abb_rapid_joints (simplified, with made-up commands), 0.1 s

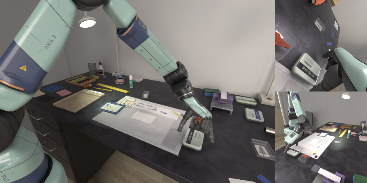R joints 32 43 0 89 -52 56 84, 424 -400 48, -34 0 -94, 1 -100 -1, 69, tips 15 -10 123, 15 104 124, 6 44 74, -9 40 66, -21 39 59. Camera -19 -422 404, 78 47 -41, 51 -86 -2
MoveAbsJ [32.2,42.6,0.3,88.8,-52.2,55.6,84.3], v10, fine, tool0;
g_MoveTo 68.6;
Set_thumb [14.6,-9.8,123.3];
Set_index [14.9,103.9,124.3];
Set_middle [6.4,43.6,74.0];
Set_ring [-9.4,39.9,66.0];
Set_little [-20.9,39.1,59.4];

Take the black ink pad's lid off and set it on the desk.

g_MoveTo 74.4;
Set_thumb [14.7,-11.8,123.3];
Set_index [20.9,104.9,124.3];
Set_middle [4.4,57.6,109.0];
Set_ring [-9.5,39.9,66.0];
Set_little [-21.5,39.1,58.8];
